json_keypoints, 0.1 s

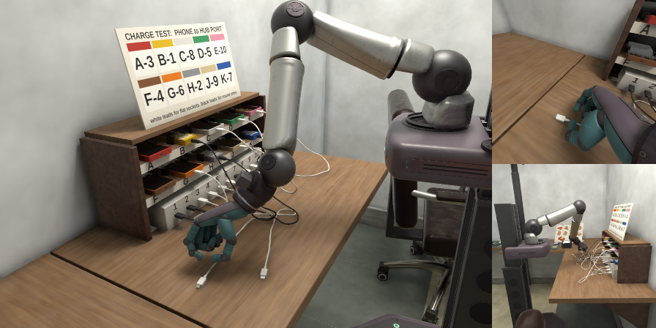R 453 410 28, -3 50 -87, 100 5 0, 9, tips 18 30 106, 18 64 108, 6 44 74, -10 41 66, -21 39 59. Base. Camera 111 922 479, 40 -84 -37, -91 -41 -5
{"arm": {"points": [456.0, 350.1, 131.5, 438.7, 409.4, 27.7, 467.2, 410.9, 27.7], "thumb": [17.7, 30.1, 106.3], "index": [18.1, 63.6, 108.1], "middle": [6.0, 43.5, 74.0], "ring": [-9.7, 40.5, 66.0], "little": [-21.2, 39.3, 59.3]}, "base": [0.0, 0.0, 0.000]}

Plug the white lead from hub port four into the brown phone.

{"arm": {"points": [456.5, 359.1, 122.7, 438.1, 418.1, 18.8, 466.3, 420.1, 18.8], "thumb": [17.7, 29.9, 106.3], "middle": [6.0, 43.6, 73.8], "ring": [-9.8, 40.6, 66.1], "little": [-21.5, 39.7, 58.9]}, "base": [0.1, 0.0, 0.000]}
